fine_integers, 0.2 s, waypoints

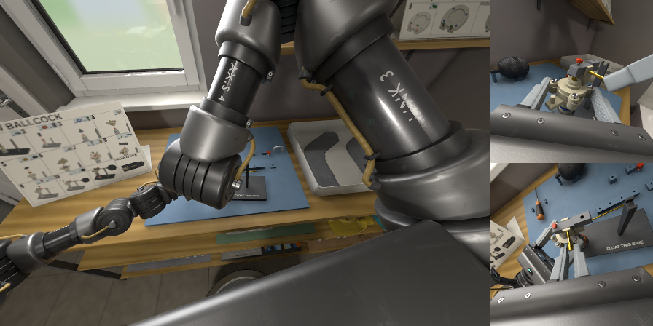R 435 -16 1004, 65 5 -76, -25 -93 -27, 10. L 489 -10 965, 39 -92 -6, -92 -40 0, 72. Base. Head -16 50. Camera 123 -21 1400, 62 -18 -76, -28 -96 0
43522,-1574,100441,-27488,5042,-10023,1040,48871,-956,96519,15589,-10225,14594,7163,0,0,0,-2800,8651

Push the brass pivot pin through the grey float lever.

44298,-1779,100426,-27472,5043,-10086,673,48992,-933,96226,15623,-10317,14589,6165,-1,3,2,-2793,8651
